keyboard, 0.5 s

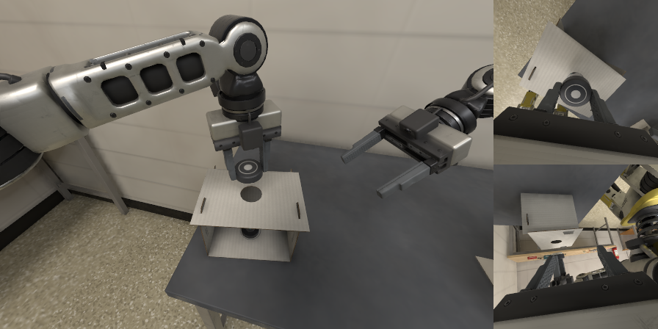R 203 231 256, -79 57 -23, 29 1 -96, 78. L 3 255 294, 7 100 2, 95 -7 29, 53. Base. Head -17 40. Camera 466, 0 64 77, 100 0 0

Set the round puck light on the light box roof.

R> d10 w3 L> d4 f1 w6 k1 j4 x10
